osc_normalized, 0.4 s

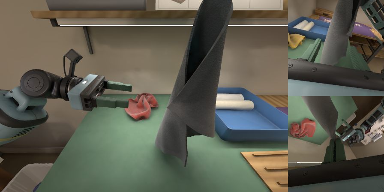R 472 -124 482, 0 53 -85, -85 45 28, 3. L 484 50 272, -1 -99 -14, -100 1 1, 70. Base. Head 0 33. Camera 233 0 431, 84 0 -54, 0 -100 0

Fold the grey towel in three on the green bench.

[0.000, 0.000, 0.000, 0.000, 0.000, 0.000, 1.00, 0.000, 0.000, 0.000, 0.000, 0.000, 0.000, -0.27, 0.000, 0.000, 0.000, 0.000, 0.000]
